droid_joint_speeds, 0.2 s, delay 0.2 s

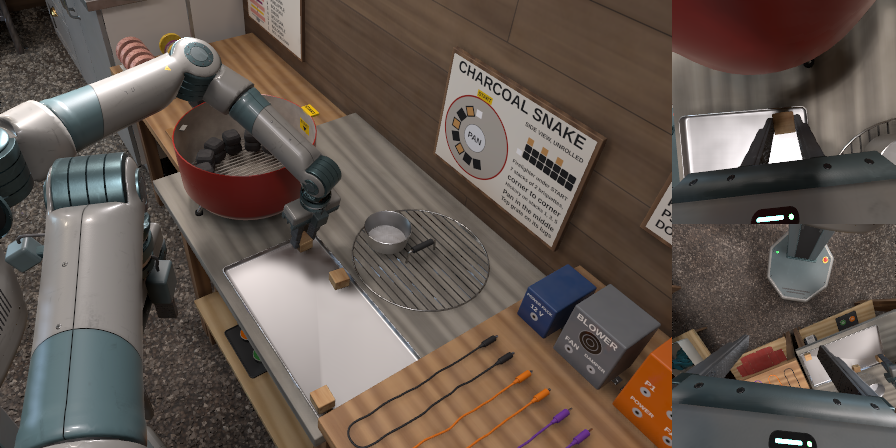R joints 114 26 -76 123 -58 98 -78, 380 -81 442, 0 0 -100, 0 100 0, 128. L joints 89 58 -121 88 84 -73 -22, 534 520 32, -16 22 -96, 81 58 0, 37. Torso joints 676. Base. Camera 578 -454 1034, 3 72 -70, 100 -1 3

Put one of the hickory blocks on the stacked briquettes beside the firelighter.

[-0.01, 0.00, -0.01, 0.01, -0.01, -0.01, 0.01, 0.00, 0.31, 0.13, 0.04, 0.19, 0.08, -0.30, -0.03, 0.78, 0.007, 0.000, 0.000, 0.00]
